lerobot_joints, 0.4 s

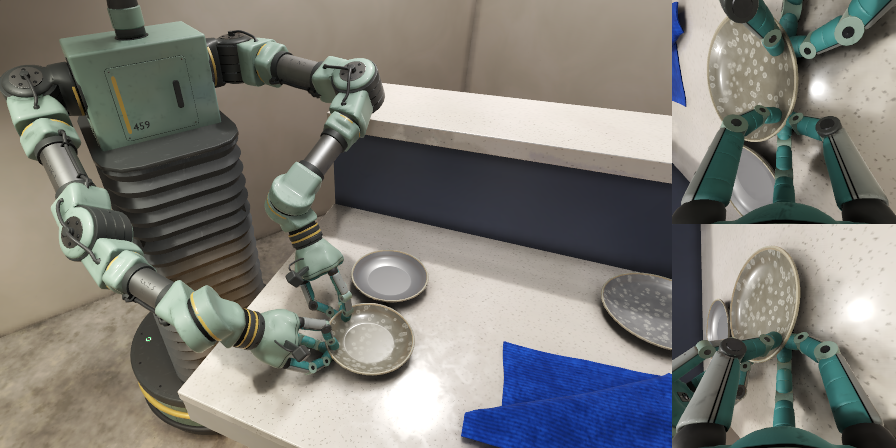R joints 62 1 -46 35 -115 72 -86, 681 77 20, 17 76 -63, -14 -62 -77, 0, tips 0 -11 146, 5 4 146, -5 3 146. L joints 92 24 -119 96 -151 74 -41, 625 140 20, 56 9 -83, -27 -92 -28, 0, tips 0 5 145, 10 -6 146, -6 -3 146. Torso joints 309. Camera 1131 -164 653, -70 42 -58, 53 85 -3
{"right_j1.pos": 62.4, "right_j2.pos": 0.5, "right_j3.pos": -46.1, "right_j4.pos": 35.4, "right_j5.pos": -115.1, "right_j6.pos": 71.7, "right_j7.pos": -85.6, "right_grip.pos": 0, "right_thumb_x.pos": 0.0, "right_thumb_y.pos": -11.4, "right_thumb_z.pos": 145.8, "right_index_x.pos": 5.1, "right_index_y.pos": 3.7, "right_index_z.pos": 145.9, "right_middle_x.pos": -4.8, "right_middle_y.pos": 3.2, "right_middle_z.pos": 146.4, "left_j1.pos": 91.7, "left_j2.pos": 24.3, "left_j3.pos": -118.6, "left_j4.pos": 96.4, "left_j5.pos": -151.4, "left_j6.pos": 73.8, "left_j7.pos": -40.6, "left_grip.pos": 0, "left_thumb_x.pos": 0.0, "left_thumb_y.pos": 5.2, "left_thumb_z.pos": 145.0, "left_index_x.pos": 10.2, "left_index_y.pos": -5.5, "left_index_z.pos": 145.6, "left_middle_x.pos": -5.8, "left_middle_y.pos": -3.0, "left_middle_z.pos": 145.7, "t1.pos": 308.6}

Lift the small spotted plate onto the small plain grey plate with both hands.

{"right_j1.pos": 63.3, "right_j2.pos": 2.7, "right_j3.pos": -47.1, "right_j4.pos": 42.0, "right_j5.pos": -116.2, "right_j6.pos": 73.4, "right_j7.pos": -80.2, "right_grip.pos": 22, "right_thumb_x.pos": 0.0, "right_thumb_y.pos": 12.5, "right_thumb_z.pos": 130.4, "right_index_x.pos": -22.6, "right_index_y.pos": -13.0, "right_index_z.pos": 119.7, "right_middle_x.pos": 25.4, "right_middle_y.pos": -14.9, "right_middle_z.pos": 118.0, "left_j1.pos": 95.0, "left_j2.pos": 24.9, "left_j3.pos": -118.0, "left_j4.pos": 98.2, "left_j5.pos": -148.6, "left_j6.pos": 75.2, "left_j7.pos": -42.6, "left_grip.pos": 20, "left_thumb_x.pos": 0.0, "left_thumb_y.pos": -16.5, "left_thumb_z.pos": 129.5, "left_index_x.pos": -19.0, "left_index_y.pos": 11.5, "left_index_z.pos": 121.6, "left_middle_x.pos": 24.5, "left_middle_y.pos": 13.5, "left_middle_z.pos": 118.7, "t1.pos": 308.6}
